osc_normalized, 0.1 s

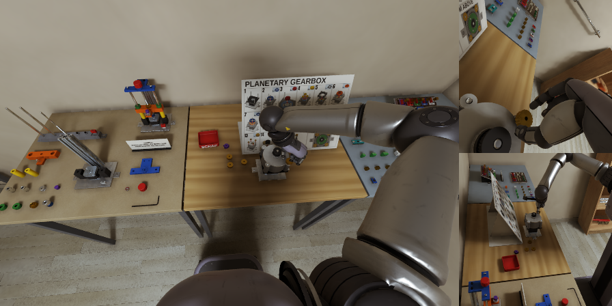R 435 -238 134, 1 0 -100, -39 -92 0, 18, tips 12 18 104, 13 61 105, 6 37 62, -9 34 55. Base. Camera 122 -6 669, 55 -4 -83, -7 -100 0

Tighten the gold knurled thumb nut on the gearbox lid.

[0.001, -0.003, -0.001, 0.002, -0.001, 0.350, 0.57, 0.000, 0.000, 0.000, 0.000, 0.000, 0.000, 0.000, 0.000, 0.000, 0.000, 0.000, 0.000, 0.000, 0.000, 0.000]
